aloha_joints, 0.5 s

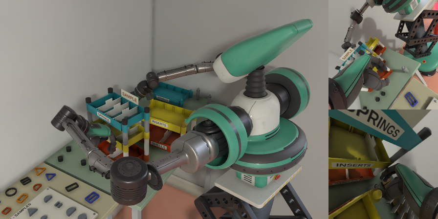R joints 99 11 -104 67 93 -35 4, 615 101 97, 5 7 -100, 60 79 8, 29, tips 15 25 124, 24 68 125, 6 69 125, -10 40 66, -22 39 59. L joints 83 91 -71 98 134 -92 -88, 381 381 195, 0 -10 -99, 12 99 -10, 24, tips 15 -27 124, 24 -66 126, 6 -67 125, -10 -41 66, -22 -39 59. Torso joints 221. Base. Camera -424 909 978, 59 -60 -53, -70 -72 3
[1.456, 1.584, -1.244, 1.708, 2.330, -1.602, -1.541, 0.25, 0.015, -0.027, 0.124, 0.024, -0.066, 0.126, 0.006, -0.067, 0.125, -0.010, -0.041, 0.066, -0.022, -0.039, 0.059, 1.733, 0.195, -1.820, 1.169, 1.631, -0.618, 0.065, 0.30, 0.015, 0.025, 0.124, 0.024, 0.068, 0.125, 0.006, 0.069, 0.125, -0.010, 0.040, 0.066, -0.022, 0.039, 0.059, 0.221, 0.000, 0.000, 0.000]

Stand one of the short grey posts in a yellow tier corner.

[1.454, 1.583, -1.246, 1.706, 2.330, -1.600, -1.543, 0.25, 0.016, -0.027, 0.124, 0.024, -0.066, 0.126, 0.006, -0.067, 0.125, -0.010, -0.041, 0.066, -0.021, -0.039, 0.059, 1.701, 0.180, -1.852, 1.145, 1.629, -0.573, 0.058, 0.14, 0.015, 0.033, 0.124, 0.024, 0.061, 0.125, 0.006, 0.060, 0.125, -0.010, 0.040, 0.066, -0.021, 0.040, 0.059, 0.222, 0.000, 0.000, 0.000]
